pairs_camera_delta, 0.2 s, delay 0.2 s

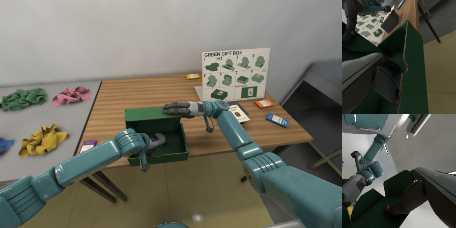R -5 -3 523, -97 13 22, -24 -22 -95, 67, tips 22 9 125, 20 93 125, 4 89 125. L -64 163 620, -8 60 79, -72 51 -46, 76, tips 15 -1 124, 21 -91 125, 5 -92 125. Base. Head -8 47. Camera 1361, 0 -68 -73

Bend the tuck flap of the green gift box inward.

R: position x=-4 y=+19 z=+24 rotation rx=+2.7 ry=+2.2 rz=-0.5 grip=-1 thumb thumb_x=-7 thumb_y=-3 thumb_z=+0 index index_x=+1 index_y=-6 index_z=+0 middle middle_x=+0 middle_y=-2 middle_z=+0 | L: position x=-3 y=+11 z=+11 rotation rx=+0.3 ry=+0.4 rz=-0.6 grip=-15 thumb thumb_x=+5 thumb_y=-21 thumb_z=+0 index index_x=+0 index_y=+5 index_z=+1 middle middle_x=+0 middle_y=+0 middle_z=+0 | base forward=+0 left=+0 turn_left=+0.0
